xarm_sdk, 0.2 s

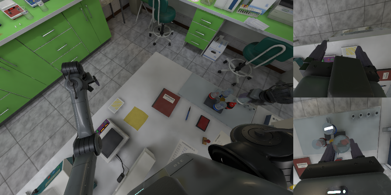R 79 -685 234, 15 -29 -95, -90 -44 -1, 47. L 662 145 228, 14 10 -99, 4 -99 -10, 94. Camera 208 -28 815, 31 -18 -93, -50 -86 0
right.set_servo_cartesian([79.2, -684.7, 234.4, -179.7, -18.8, -64.0])
right.set_gripper_position(429)
left.set_servo_cartesian([662.1, 145.5, 227.8, -174.3, -8.1, 1.4])
left.set_gripper_position(850)

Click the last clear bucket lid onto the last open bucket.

right.set_servo_cartesian([74.7, -684.3, 194.6, -179.8, -19.0, -63.9])
right.set_gripper_position(339)
left.set_servo_cartesian([662.4, 145.4, 228.0, -174.3, -8.1, 1.4])
